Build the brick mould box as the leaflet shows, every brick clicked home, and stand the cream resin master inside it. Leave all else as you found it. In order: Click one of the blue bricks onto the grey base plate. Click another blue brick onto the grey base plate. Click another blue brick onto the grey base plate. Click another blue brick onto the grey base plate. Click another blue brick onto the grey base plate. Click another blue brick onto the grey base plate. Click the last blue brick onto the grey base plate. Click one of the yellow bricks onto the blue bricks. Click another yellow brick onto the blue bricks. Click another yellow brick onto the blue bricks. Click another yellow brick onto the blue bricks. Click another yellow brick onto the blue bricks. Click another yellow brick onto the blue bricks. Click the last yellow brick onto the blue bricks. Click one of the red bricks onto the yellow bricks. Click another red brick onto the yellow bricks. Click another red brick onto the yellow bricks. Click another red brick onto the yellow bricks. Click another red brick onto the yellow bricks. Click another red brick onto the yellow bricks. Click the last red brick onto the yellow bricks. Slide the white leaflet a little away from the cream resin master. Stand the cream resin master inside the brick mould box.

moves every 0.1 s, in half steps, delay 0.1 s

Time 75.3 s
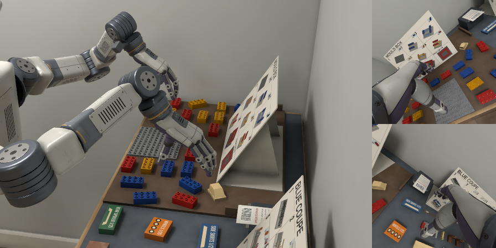C527 R500657520500600500598500482096t515488623i521606624m504606625r487607622l472604602e426626459 L477660626500600500402500518096t515512623i521394624m504394625r487393622l472396602e421662688

hold
R500496500 L500496500
R500486500e500486500 L500486500e500486500
R500470500e500470500 L500470500e498470501
R500456500e500456500 L500456500e500456500
R499448498e500452500 L500448500e503454497
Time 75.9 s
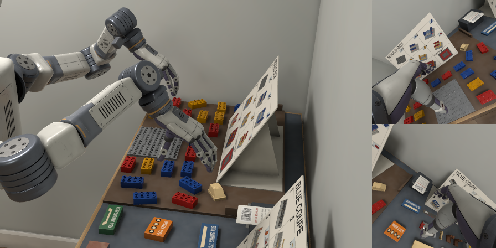C527 R500653520500600500598500482096t515488623i521606624m504606625r487607622l472604602e426624460 L478655626500600500402500518096t515512623i521394624m504394625r487393622l472396602e422659688

R500442500e500448503 L500442500e507450497
R500452500e498454501 L500452500e503456497
R500458500e500458500 L500456500e502458499
R500460500e500458500 L500460500e498458501
R500460500e500460500 L500460500e498458501
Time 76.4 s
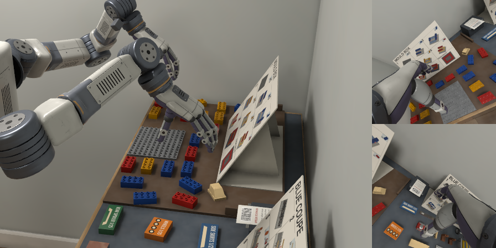C527 R500640520500600500598500482096t515488623i521606624m504606625r487607622l472604602e426612460 L478643626500600500402500518096t515512623i521394624m504394625r487393622l472396602e423647687

R500462500e500462500 L500462500e500462500
R500462500e500462500 L500462500e500462500
R500462500e500460500 L500462500e500462500
R500462500e500462500 L500462500e498462501
R500462500e500462500 L500462500e500462500
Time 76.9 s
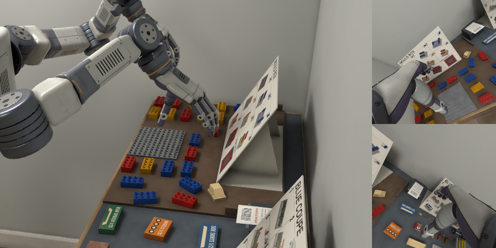C527 R500630520500600500598500482096t515488623i521606624m504606625r487607622l472604602e426601460 L478633626500600500402500518096t515512623i521394624m504394625r487393622l472396602e423637688

R500464500e500464500 L500464500e498462501
R500474500e500468497 L500474500e493464503
R500488500e500480497 L500488500e491478505
hold
hold
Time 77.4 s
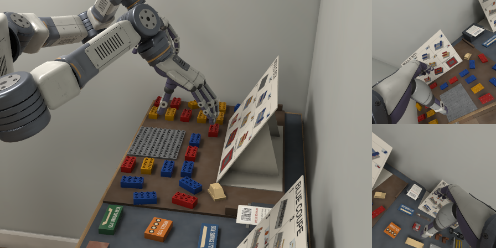C527 R500624520500600500598500482096t515488623i521606624m504606625r487607622l472604602e426593459 L477626626500600500402500518096t515512623i521394624m504394625r487393622l472396602e421628688

hold
hold
hold
Lm500501500
Li498500500m500515500r500508501l500501501
Li496500500m500547485r500538496l502520507
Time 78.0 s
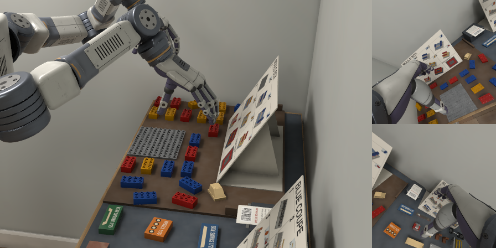C527 R500624520500600500598500482096t515488623i521606624m504606625r487607622l472604602e426593459 L477626626500600500402500518096t515512623i521394624m504394625r487393622l472396602e421628688

Li495500500m501556465r502563471l505552499
Li496500500m502544453r502555450l507563472
Lm502519463r502529450l505544452
Lr501507474l502515459
Lm501501493r501501494l500500480
